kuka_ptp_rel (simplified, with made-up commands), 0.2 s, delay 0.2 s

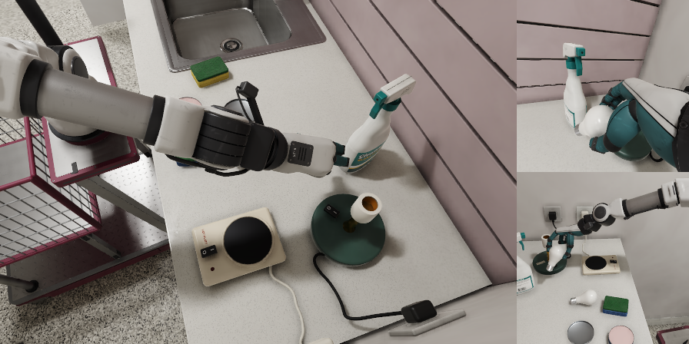R joints 109 39 70 106 1 15 -12, 710 -547 162, 43 28 -86, 75 -64 16, 52, tips 15 14 124, 24 82 125, 6 81 125, -10 43 56. Camera 471 -779 657, 22 42 -88, 91 -41 3

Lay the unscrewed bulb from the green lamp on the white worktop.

PTP_REL {A1 0.76, A2 3.94, A3 0.25, A4 6.58, A5 3.27, A6 -10.66, A7 3.06}
GRIP(37.3)
